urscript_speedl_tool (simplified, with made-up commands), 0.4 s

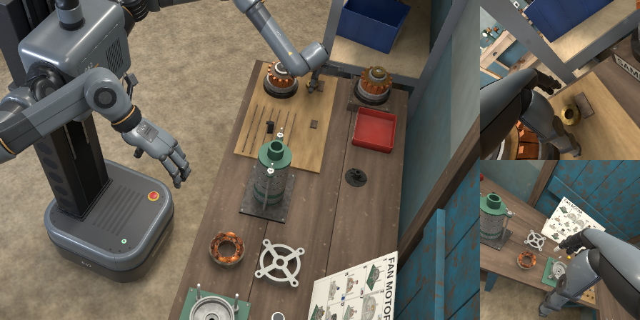R -125 958 700, 0 100 0, 91 0 -41, 96, tips 17 -13 122, 29 106 123, 6 107 125, -18 107 121. L 325 1289 1333, 0 100 1, -17 1 -98, 96, tips 16 13 122, 29 -105 124, 6 -106 124, -13 -40 67. Base. Camera 2143, 4 80 60, 100 -5 0

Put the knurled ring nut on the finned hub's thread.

right: speedl(in_tool([0.000, 0.000, 0.000, 0.00, 0.00, 0.00]), a=5)
right: rq_move(0)
right: set_thumb([0.000, 0.000, 0.000])
right: set_index([0.000, 0.000, 0.000])
right: set_middle([0.000, 0.000, 0.000])
right: set_ring([0.000, 0.000, 0.000])
left: speedl(in_tool([0.000, 0.000, 0.000, 0.00, 0.00, 0.00]), a=5)
left: rq_move(18)
left: set_thumb([0.000, -0.020, 0.006])
left: set_index([-0.002, 0.025, 0.003])
left: set_middle([0.000, 0.026, 0.000])
left: set_ring([0.000, 0.000, 0.000])
set_base([0.000, 0.000, 0.000])
